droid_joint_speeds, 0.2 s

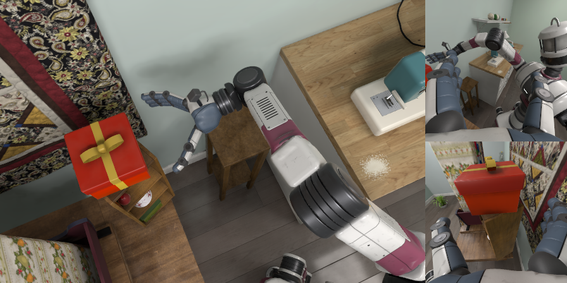R joints 136 -5 -44 87 113 -89 -27, 688 -286 504, 68 69 -24, 71 -70 -1, 126, tips 0 -92 134, 23 91 136, 0 91 136, -23 91 136. L joints 144 46 59 86 23 -77 16, 431 103 706, -32 -94 -11, -95 31 3, 126, tips 0 76 145, 23 -74 147, 0 -74 147, -23 -74 147. Torso joints 238. Camera 464 -55 1278, 13 -31 -94, -92 -38 0

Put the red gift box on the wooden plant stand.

[-0.10, 0.04, 0.15, -0.09, 0.16, 0.02, -0.11, 0.00, 0.000, 0.000, 0.000, 0.000, 0.000, 0.000, 0.000, 0.000, 0.000, 0.000, 0.000, 0.000, 0.00, 0.00, 0.00, 0.00, 0.00, 0.00, 0.00, 0.00, 0.000, 0.000, 0.000, 0.000, 0.000, 0.000, 0.000, 0.000, 0.000, 0.000, 0.000, 0.000, 0.000]
